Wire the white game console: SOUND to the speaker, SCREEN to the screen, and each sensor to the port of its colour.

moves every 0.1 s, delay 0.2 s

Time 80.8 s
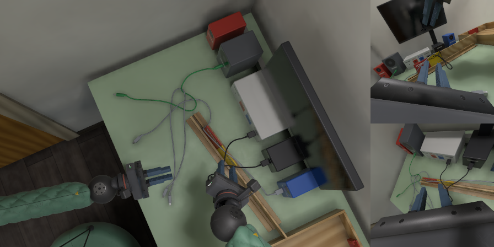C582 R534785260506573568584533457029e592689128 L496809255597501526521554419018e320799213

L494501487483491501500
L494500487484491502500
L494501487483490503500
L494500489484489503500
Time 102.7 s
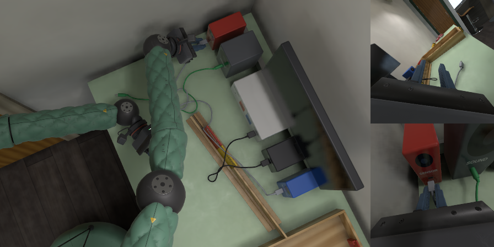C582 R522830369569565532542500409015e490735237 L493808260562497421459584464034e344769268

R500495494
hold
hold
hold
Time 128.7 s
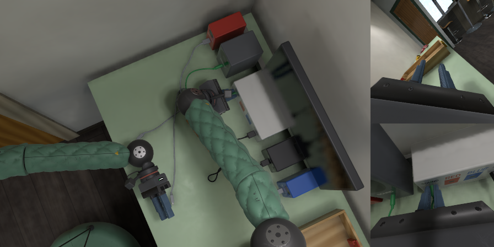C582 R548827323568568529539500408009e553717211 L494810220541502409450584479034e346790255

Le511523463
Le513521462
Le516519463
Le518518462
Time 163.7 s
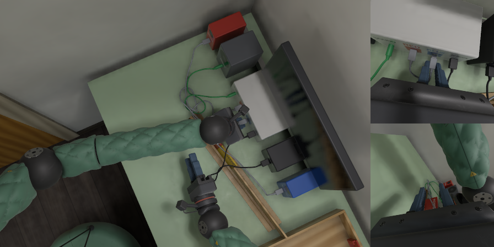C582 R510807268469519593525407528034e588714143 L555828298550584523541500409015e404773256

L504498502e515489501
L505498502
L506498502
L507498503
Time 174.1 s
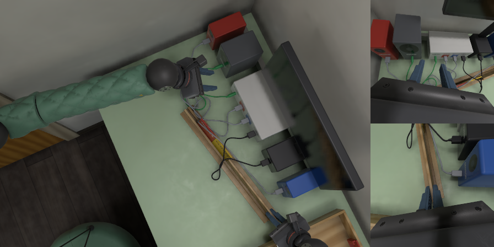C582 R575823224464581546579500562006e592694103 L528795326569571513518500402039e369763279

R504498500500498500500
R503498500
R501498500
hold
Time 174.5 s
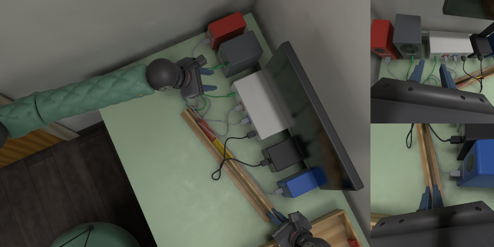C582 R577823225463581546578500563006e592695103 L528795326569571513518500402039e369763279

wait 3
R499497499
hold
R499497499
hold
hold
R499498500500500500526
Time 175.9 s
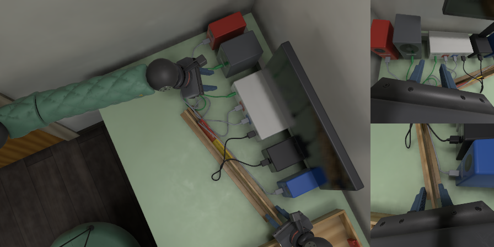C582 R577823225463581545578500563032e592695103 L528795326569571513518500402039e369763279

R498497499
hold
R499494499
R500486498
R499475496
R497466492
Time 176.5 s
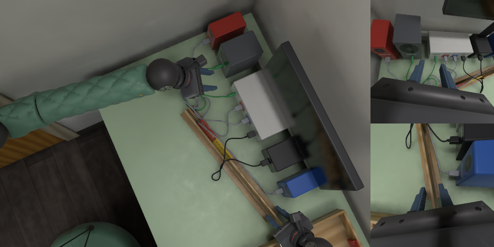C582 R577821224463581545578500563032e592694102 L528795326569571512518500402039e369763279

R493460488
R487457485
R483459483
R482465483
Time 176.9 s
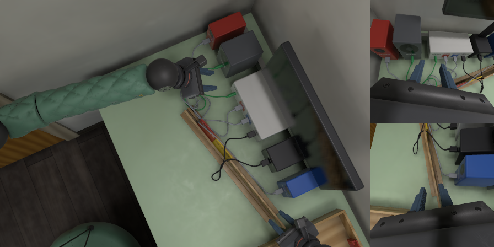C582 R575806220463581546578500563032e590689090 L528795326569571512518500402039e369763279

R484473486
R488480491
R492487494
hold
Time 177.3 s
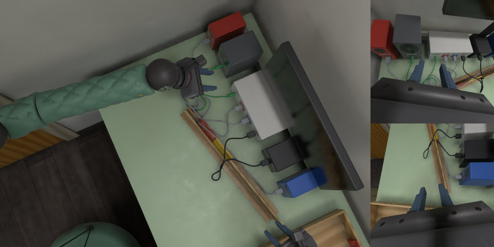C582 R569794214463581546578500563032e586687079 L528795326569571513518500402039e369763279

R498497498
hold
hold
hold
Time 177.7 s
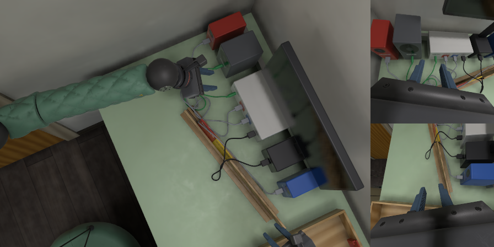C582 R569793213463581545578500563032e586687077 L528795326569571512518500402039e369763279

hold
hold
R498499500
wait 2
R498498499
hold
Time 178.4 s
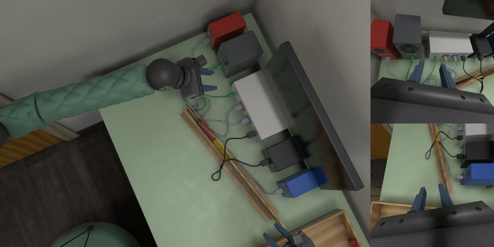C582 R568793214463581545578500563032e586687077 L528795326569571512518500402039e369763279

hold
hold
hold
hold
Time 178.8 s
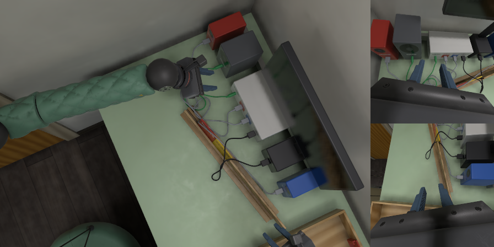C582 R568793214463581545578500563032e586687077 L528795326569571513518500402039e369763279

hold
hold
hold
hold
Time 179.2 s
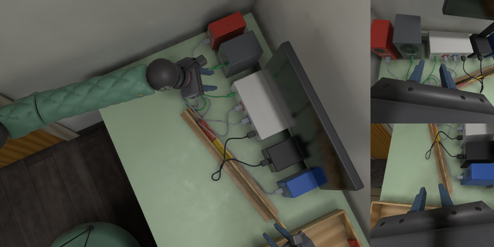C582 R568793214463581545578500563032e586687077 L528795326569571513518500402039e369763279

done
